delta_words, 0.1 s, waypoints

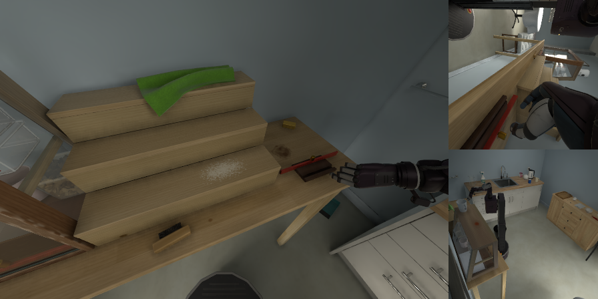R 349 374 274, -29 57 77, -94 0 -35, 18, tips 13 18 104, 13 60 105, 5 37 62, -8 34 55, -18 33 49. Base. Head 0 45. Camera 1450, 0 71 71, 100 0 0

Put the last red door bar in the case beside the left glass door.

R left 3 down 5 away 19 tipaway 0 close 2t500502500i500497500m500500501r500500501l501500501 B500500500 E498500
